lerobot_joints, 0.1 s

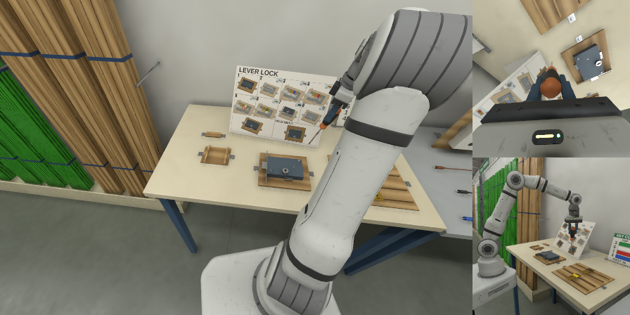R joints 36 20 91 10 68 93, 512 -290 1091, 11 11 -99, -73 68 0, 33. Torso joints 477. Base. Camera 1 137 1506, 66 -11 -75, -16 -99 0
{"j1.pos": 36.4, "j2.pos": 20.0, "j3.pos": 91.1, "j4.pos": 9.7, "j5.pos": 67.9, "j6.pos": 92.8, "grip.pos": 30, "t1.pos": 476.6, "forward.pos": 0.0, "left.pos": 0.0, "turn_left.pos": 0.0}

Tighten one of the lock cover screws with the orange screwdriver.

{"j1.pos": 36.4, "j2.pos": 19.9, "j3.pos": 90.5, "j4.pos": 9.7, "j5.pos": 68.7, "j6.pos": 93.0, "grip.pos": 21, "t1.pos": 476.6, "forward.pos": 0.2, "left.pos": 0.0, "turn_left.pos": 0.0}
